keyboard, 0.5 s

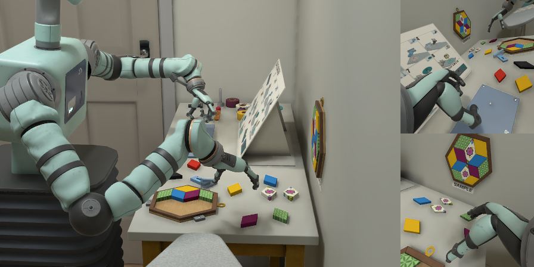R 75 607 1337, 4 88 47, 99 4 -15, 81, tips 13 -10 103, 18 89 104, 4 90 105. L -15 611 1824, -24 91 -35, -83 0 56, 31, tips 13 -9 91, 13 -69 91, 5 -37 62. Base. Camera 705, -1 34 94, 100 2 0

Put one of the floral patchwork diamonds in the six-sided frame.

R> d1 r9 w29 k2 q4 l1 L> x1
